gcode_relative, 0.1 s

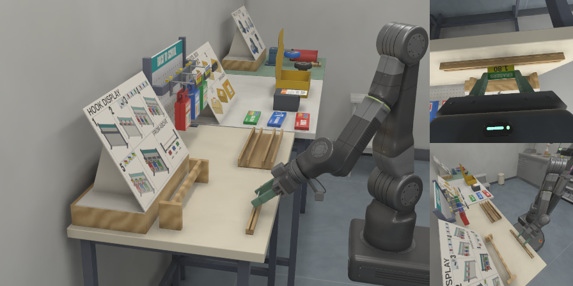R 437 201 844, 77 2 -64, -3 100 0, 59. Base. Camera 243 1537 1508, 22 -91 -35, -97 -24 1

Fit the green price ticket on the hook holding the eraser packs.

G91 G1 X0.1 Y0.2 Z5.8 A0.0 B0.0 C0.0 S52.6
